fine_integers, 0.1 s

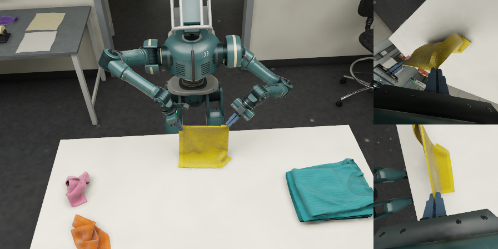R 430 -77 1006, 0 34 -94, 100 0 0, 3. L 427 158 1014, 26 -68 -69, 63 66 -41, 3. Base. Camera 1670 -32 2281, -70 -1 -71, 3 100 -4
43004,-7660,100617,-20313,-20339,-3559,264,42701,15808,101384,7427,24023,-8499,315,0,0,0

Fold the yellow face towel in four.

41470,-7652,98937,-20275,-20352,-3540,0,41221,15800,99751,7364,24075,-8423,72,0,-5,0
